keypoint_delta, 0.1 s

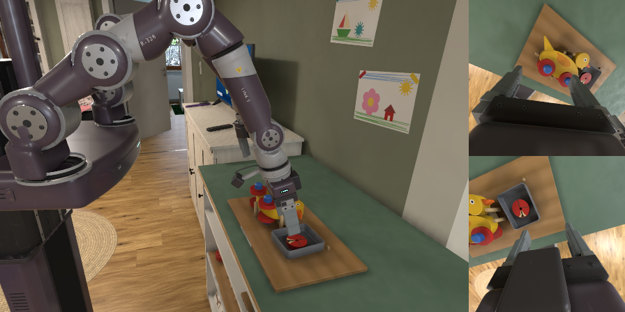R 129 384 579, 28 96 4, 14 0 -99, 72. L 74 339 887, 25 97 0, 59 -15 -79, 94. Base. Camera 545, 0 36 93, 100 0 0

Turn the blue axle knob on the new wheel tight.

R500500500500500499500500499 L497498506504500503502499502
